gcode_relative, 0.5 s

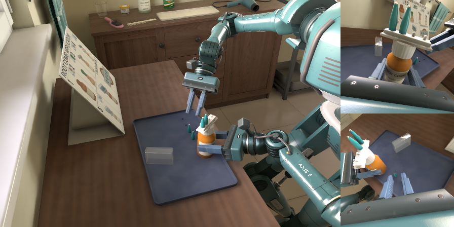R 453 -92 91, 38 56 -74, 83 -56 0, 23. L 439 14 50, 84 -48 -25, -50 -87 0, 52. Base. Camera 608 638 637, -9 -80 -59, -99 14 -4

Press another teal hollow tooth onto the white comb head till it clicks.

T1 G91 G1 X7.0 Y-8.5 Z-25.0 A0.1 B0.0 C1.7 S22.8
T2 G91 G1 X0.0 Y0.0 Z0.0 A0.0 B0.0 C0.0 S47.1
